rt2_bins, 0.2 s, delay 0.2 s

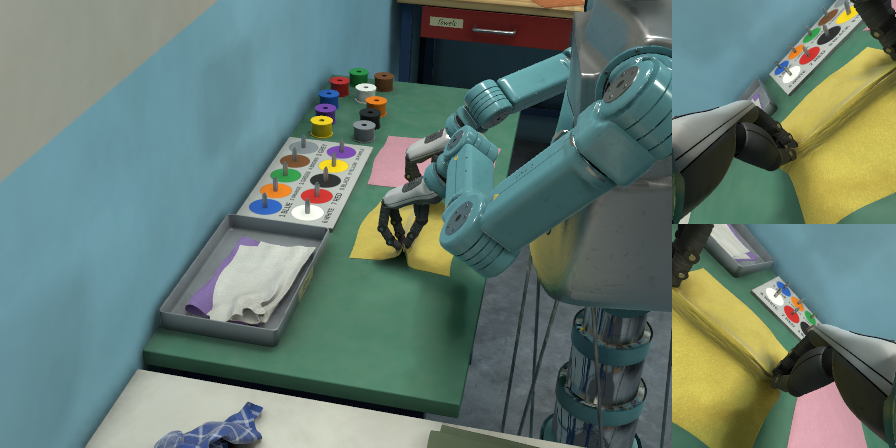R 344 -320 38, 0 -4 -100, 100 -9 1, 0, tips 13 35 125, 19 47 124, 4 48 125. L 360 -132 36, 0 1 -100, -100 9 0, 0, tips 15 -40 124, 24 -50 126, 4 -53 124. Base. Camera 229 1361 917, 15 -86 -49, -98 -18 2

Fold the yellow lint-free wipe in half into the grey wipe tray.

0 127 128 130 128 128 128 255 128 128 128 128 128 128 128 128 128 128 128 130 128 127 128 255 128 134 131 129 122 131 128 123 129 128 128 128
